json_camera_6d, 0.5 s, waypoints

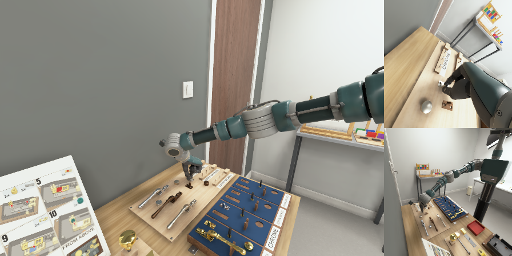R -9 227 813, -2 95 30, 69 -20 69, 0, tips 15 39 125, 17 54 126, 7 43 67, -10 40 59, -21 39 54. Base. Camera 484, 1 -95 -30
{"arm": {"position": [-0.009, 0.227, 0.813], "rotation": [-0.720, -0.217, 0.659, 0.694, -0.204, 0.690], "gripper": 0.000, "thumb": [0.015, 0.039, 0.125], "index": [0.017, 0.054, 0.126], "middle": [0.007, 0.043, 0.067], "ring": [-0.010, 0.040, 0.059], "little": [-0.021, 0.039, 0.054]}, "base": [0.000, 0.000, 0.000]}

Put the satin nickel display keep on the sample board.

{"arm": {"position": [0.024, 0.181, 0.780], "rotation": [-0.721, -0.185, 0.668, 0.693, -0.160, 0.703], "gripper": 0.000, "thumb": [0.016, 0.049, 0.122], "index": [0.018, 0.045, 0.123], "middle": [0.007, 0.044, 0.065], "ring": [-0.010, 0.042, 0.058], "little": [-0.021, 0.040, 0.053]}, "base": [0.000, 0.000, 0.000]}
